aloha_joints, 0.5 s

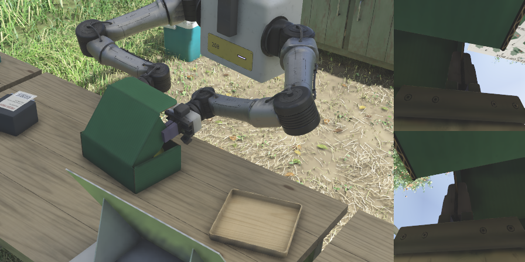R joints 78 26 -98 124 -5 -99 99, 526 -48 940, 98 -1 -19, 2 100 4, 2. L joints 89 44 -113 133 -5 -92 109, 519 175 939, 98 6 -19, -7 100 -3, 2. Torso joints 231. Base. Camera 1420 1267 1846, -58 -62 -54, -74 68 1
[1.558, 0.769, -1.973, 2.323, -0.091, -1.604, 1.908, 0.02, 1.355, 0.450, -1.712, 2.166, -0.081, -1.736, 1.726, 0.03, 0.231, 0.000, 0.000, 0.000]

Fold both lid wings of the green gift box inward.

[1.559, 0.770, -1.970, 2.325, -0.082, -1.601, 1.908, 0.17, 1.354, 0.449, -1.712, 2.166, -0.083, -1.737, 1.726, 0.17, 0.231, 0.000, 0.000, 0.000]
